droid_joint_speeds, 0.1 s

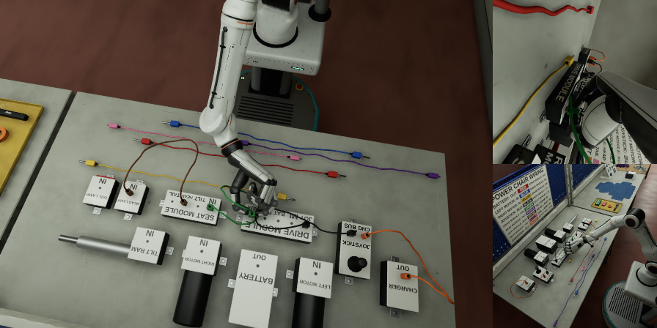R joints 12 36 109 -52 -63 -24, 779 36 916, 92 3 -40, -3 100 -1, 3, tips 24 50 154, 26 84 156, 9 64 89, -14 60 80, -31 59 73. Torso joints 505. Base. Camera 968 47 1790, -37 -6 -93, -18 98 1

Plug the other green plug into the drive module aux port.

[0.02, 0.06, -0.03, 0.00, -0.07, 0.09, 1.00, 0.000, 0.000, 0.000, 0.000, 0.000, 0.000, 0.000, 0.000, 0.000, 0.000, 0.000, 0.000, 0.000, 0.000, 0.000, 0.000, 0.000, 0.000, 0.00]
